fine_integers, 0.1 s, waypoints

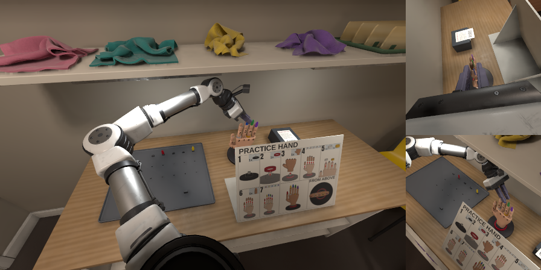R 733 -289 255, -3 -74 -67, -100 3 1, 16. Base. Camera 253 -13 629, 73 -12 -67, -16 -99 0
73342,-28861,25490,16925,-17454,7483,1573,0,0,0

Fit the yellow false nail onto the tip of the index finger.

73656,-26888,26491,18167,-16493,8035,1573,-46,34,-2
